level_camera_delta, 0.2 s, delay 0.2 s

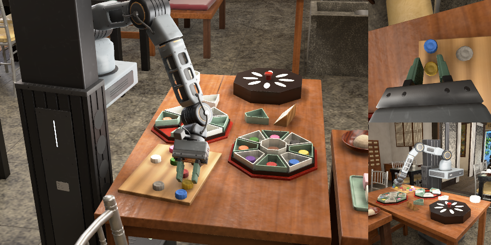R -10 789 1323, -17 70 -69, -97 0 23, 33. Base. Camera 834, -1 42 91, 100 2 0

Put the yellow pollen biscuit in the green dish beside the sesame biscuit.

R500492501500500500497 B500500500
